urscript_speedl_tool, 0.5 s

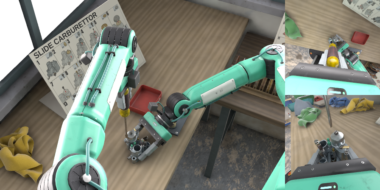R -33 1033 647, -72 46 -51, -58 1 82, 75. L -56 772 643, 3 100 -2, 39 0 92, 31. Base. Camera 1053, -1 76 65, 100 1 0

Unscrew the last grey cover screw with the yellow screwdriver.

speedl(in_tool([0.000, 0.000, 0.000, 0.00, 0.00, 0.00]), a=5) # right
rq_move(103) # right
speedl(in_tool([-0.009, 0.062, -0.013, 0.06, 0.00, 1.63]), a=5) # left
rq_move(255) # left
set_base([0.000, 0.000, 0.000])
